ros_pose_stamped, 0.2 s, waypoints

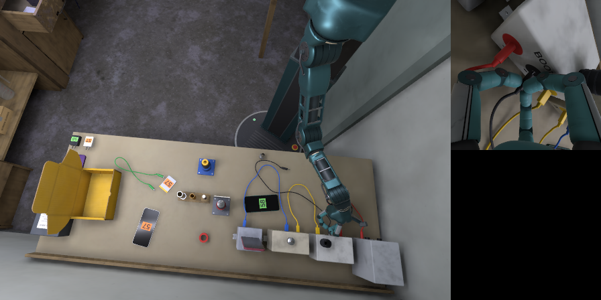R 442 470 43, 59 30 -75, 71 -63 31, 7, tips 0 -15 137, 4 2 131, -13 8 137. Base. Camera 688 72 1072, -24 -17 -95, -61 80 1
pose: {position: {x: 0.4420, y: 0.4698, z: 0.0432}, orientation: {x: 0.830, y: 0.432, z: 0.353, w: 0.005}}
gripper: {position: 0.0071}
thumb: {thumb_x: 0.0000, thumb_y: -0.0152, thumb_z: 0.1369}
index: {index_x: 0.0043, index_y: 0.0025, index_z: 0.1307}
middle: {middle_x: -0.0133, middle_y: 0.0077, middle_z: 0.1370}
base: {forward: 0.0000, left: 0.0000, turn_left: 0.000}

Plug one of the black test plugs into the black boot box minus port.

pose: {position: {x: 0.4420, y: 0.4699, z: 0.0431}, orientation: {x: 0.830, y: 0.432, z: 0.352, w: 0.005}}
gripper: {position: 0.0221}
thumb: {thumb_x: 0.0000, thumb_y: -0.0222, thumb_z: 0.1369}
index: {index_x: 0.0163, index_y: 0.0095, index_z: 0.1347}
middle: {middle_x: -0.0203, middle_y: 0.0116, middle_z: 0.1370}
base: {forward: -0.0001, left: 0.0000, turn_left: 0.000}
